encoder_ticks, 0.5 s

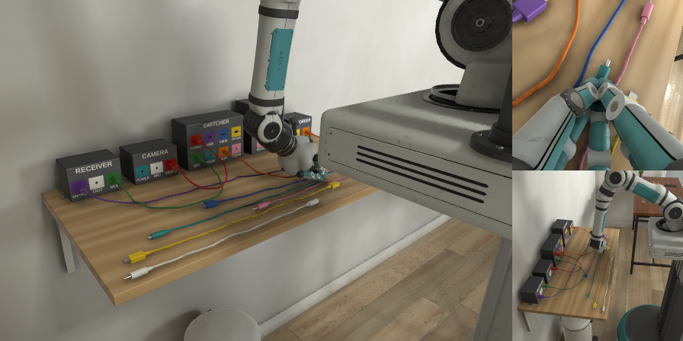R joints -7 54 117 105 -51 96, 466 -140 944, -1 -76 -66, -95 21 -23, 2, tips 0 -8 150, 7 -2 151, 8 8 152, -2 7 151, -7 -1 150. Torso joints 862. Base. Camera -161 588 1336, 71 -59 -38, -63 -77 1
1970,2665,3378,3242,1471,3144,2,0,-8,150,7,-2,151,8,8,152,-2,7,151,-7,-1,150,862,0,0,2048

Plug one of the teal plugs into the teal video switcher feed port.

1970,2617,3402,3261,1464,3115,44,0,23,129,-31,10,120,-20,-28,119,20,-27,120,32,10,120,862,0,0,2048
